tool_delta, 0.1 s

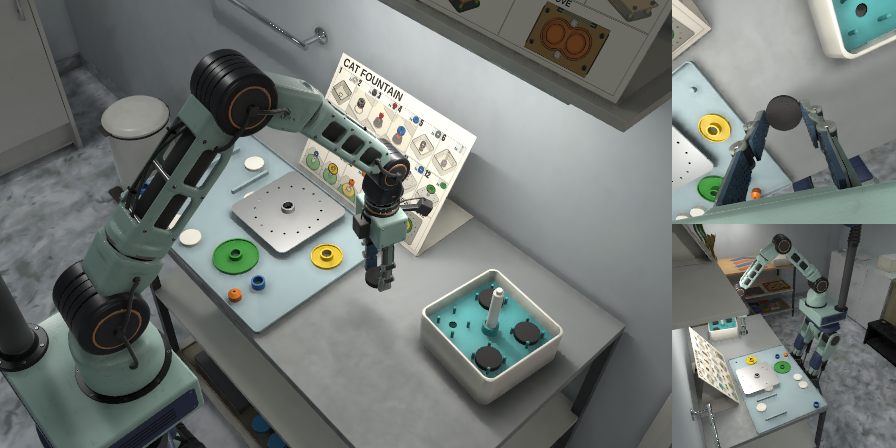R 75 1080 912, -1 100 0, 42 0 -91, 47. Base. Camera 1205, -1 72 69, 100 1 0

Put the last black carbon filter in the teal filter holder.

R531542496500501493491 B500500500
